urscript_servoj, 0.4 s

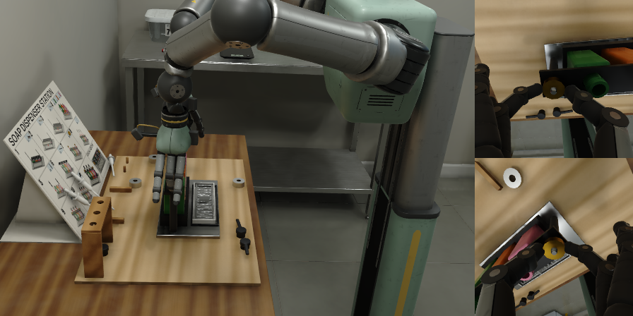R joints 107 26 -119 105 -65 9 -66, 505 -123 153, 0 0 -100, -59 -81 0, 22, tips 0 -21 144, 23 79 145, 0 19 146, -23 79 145. L joints 110 25 -122 106 -63 11 -110, 504 127 156, 0 0 -100, -16 -99 0, 27, tips 0 23 144, 23 -84 143, 0 -22 146, -23 -85 143. Torso joints 838. Base. Camera 455 1258 764, -8 -90 -43, -100 6 6
servoj([1.8738, 0.4455, -2.0786, 1.8401, -1.1360, 0.1611, -1.1526]) # right
rq_move(210) # right
set_thumb([0.000, -0.021, 0.144]) # right
set_index([0.023, 0.079, 0.145]) # right
set_middle([0.000, 0.019, 0.146]) # right
set_ring([-0.023, 0.079, 0.145]) # right
servoj([1.9188, 0.4330, -2.1328, 1.8540, -1.0930, 0.1874, -1.9200]) # left
rq_move(200) # left
set_thumb([0.000, 0.023, 0.144]) # left
set_index([0.023, -0.084, 0.143]) # left
set_middle([0.000, -0.022, 0.146]) # left
set_ring([-0.023, -0.085, 0.143]) # left
set_torso([0.838])
set_base([0.000, 0.000, 0.0000])

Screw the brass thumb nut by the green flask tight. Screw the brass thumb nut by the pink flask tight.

servoj([1.8752, 0.4457, -2.0777, 1.8396, -1.1371, 0.1631, -1.1511]) # right
rq_move(239) # right
set_thumb([0.000, -0.007, 0.139]) # right
set_middle([0.000, -0.002, 0.136]) # right
servoj([1.8385, 0.4731, -2.0140, 1.8382, -1.2008, 0.1449, -0.9917]) # left
rq_move(183) # left
set_thumb([0.000, 0.028, 0.144]) # left
set_index([0.023, -0.091, 0.139]) # left
set_middle([0.000, -0.026, 0.146]) # left
set_ring([-0.023, -0.092, 0.138]) # left
set_base([0.000, 0.000, 0.0002])
